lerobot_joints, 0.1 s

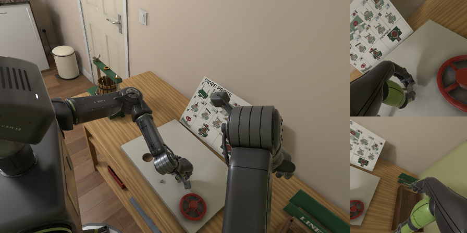R joints 126 46 -83 92 -90 97 -134, 488 -222 463, 0 0 -100, 100 0 0, 96, tips 15 -12 123, 21 106 124, 4 106 125, -13 107 122, -28 104 102. L joints 83 16 -103 100 44 -87 107, 494 21 53, 0 1 -100, -96 -27 -1, 12, tips 15 -34 124, 24 -60 125, 7 -62 125, -10 -41 58, -21 -40 53. Torso joints 403. Base. Camera 172 -366 856, 39 63 -67, 90 -42 12
{"right_j1.pos": 126.2, "right_j2.pos": 45.7, "right_j3.pos": -82.6, "right_j4.pos": 92.2, "right_j5.pos": -90.3, "right_j6.pos": 96.8, "right_j7.pos": -133.5, "right_grip.pos": 100, "right_thumb_x.pos": 15.0, "right_thumb_y.pos": -12.0, "right_thumb_z.pos": 123.1, "right_index_x.pos": 21.1, "right_index_y.pos": 105.6, "right_index_z.pos": 124.2, "right_middle_x.pos": 4.0, "right_middle_y.pos": 106.3, "right_middle_z.pos": 125.3, "right_ring_x.pos": -12.5, "right_ring_y.pos": 106.7, "right_ring_z.pos": 121.6, "right_little_x.pos": -28.1, "right_little_y.pos": 104.4, "right_little_z.pos": 102.2, "left_j1.pos": 82.8, "left_j2.pos": 16.0, "left_j3.pos": -102.8, "left_j4.pos": 100.3, "left_j5.pos": 43.9, "left_j6.pos": -87.2, "left_j7.pos": 107.1, "left_grip.pos": 13, "left_thumb_x.pos": 15.3, "left_thumb_y.pos": -33.8, "left_thumb_z.pos": 124.0, "left_index_x.pos": 24.4, "left_index_y.pos": -60.3, "left_index_z.pos": 125.3, "left_middle_x.pos": 6.9, "left_middle_y.pos": -61.9, "left_middle_z.pos": 125.1, "left_ring_x.pos": -9.6, "left_ring_y.pos": -41.0, "left_ring_z.pos": 57.7, "left_little_x.pos": -21.4, "left_little_y.pos": -40.4, "left_little_z.pos": 52.8, "t1.pos": 403.4, "forward.pos": 0.0, "left.pos": 0.0, "turn_left.pos": 0.0}

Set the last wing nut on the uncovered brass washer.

{"right_j1.pos": 126.2, "right_j2.pos": 45.6, "right_j3.pos": -82.6, "right_j4.pos": 92.2, "right_j5.pos": -90.3, "right_j6.pos": 96.8, "right_j7.pos": -133.4, "right_grip.pos": 100, "right_thumb_x.pos": 14.9, "right_thumb_y.pos": -12.0, "right_thumb_z.pos": 123.1, "right_index_x.pos": 21.1, "right_index_y.pos": 105.6, "right_index_z.pos": 124.3, "right_middle_x.pos": 3.9, "right_middle_y.pos": 106.3, "right_middle_z.pos": 125.3, "right_ring_x.pos": -12.6, "right_ring_y.pos": 106.7, "right_ring_z.pos": 121.6, "right_little_x.pos": -28.2, "right_little_y.pos": 104.3, "right_little_z.pos": 102.2, "left_j1.pos": 85.4, "left_j2.pos": 22.6, "left_j3.pos": -101.1, "left_j4.pos": 107.4, "left_j5.pos": 45.7, "left_j6.pos": -88.5, "left_j7.pos": 105.2, "left_grip.pos": 0, "left_thumb_x.pos": 16.3, "left_thumb_y.pos": -44.8, "left_thumb_z.pos": 121.0, "left_index_x.pos": 22.4, "left_index_y.pos": -54.3, "left_index_z.pos": 124.3, "left_middle_x.pos": 5.9, "left_middle_y.pos": -54.9, "left_middle_z.pos": 123.1, "left_ring_x.pos": -10.6, "left_ring_y.pos": -41.8, "left_ring_z.pos": 56.0, "left_little_x.pos": -21.2, "left_little_y.pos": -40.7, "left_little_z.pos": 52.0, "t1.pos": 403.3, "forward.pos": 0.0, "left.pos": 0.0, "turn_left.pos": 0.0}
